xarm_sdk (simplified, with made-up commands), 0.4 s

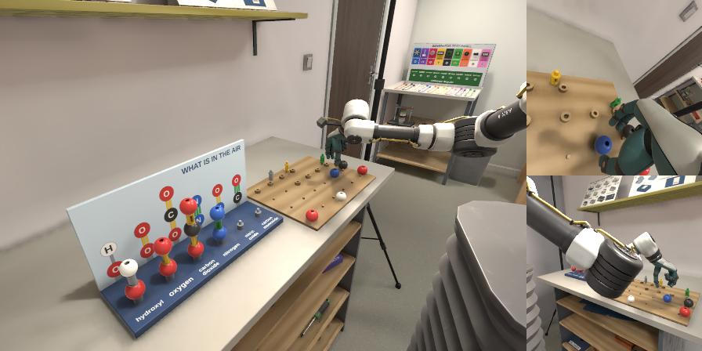R 403 -588 92, 0 0 -100, 43 -90 0, 47, tips 15 16 124, 24 78 125, 6 78 125, -10 40 66, -21 39 59. Base. Camera 338 391 520, 29 -84 -46, -95 -32 -2
arm.set_servo_cartesian([403.4, -587.7, 92.1, -179.8, -0.2, 25.4])
arm.set_gripper_position(419)
arm.move_thumb(15.2, 15.7, 124.1)
arm.move_index(23.9, 77.8, 125.1)
arm.move_middle(6.3, 78.2, 125.4)
arm.move_ring(-9.9, 40.3, 65.9)
arm.move_little(-21.4, 38.9, 59.4)
base.move(0.0, 0.0, 0.0)

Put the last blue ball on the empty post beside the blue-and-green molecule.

arm.set_servo_cartesian([394.1, -603.0, 86.3, -179.9, -0.1, 25.3])
arm.set_gripper_position(416)
arm.move_thumb(15.4, 15.9, 124.1)
arm.move_index(23.9, 77.6, 125.1)
arm.move_middle(6.3, 78.0, 125.4)
arm.move_ring(-9.9, 40.4, 65.8)
arm.move_little(-20.8, 38.9, 59.0)
base.move(0.1, 0.2, 0.0)
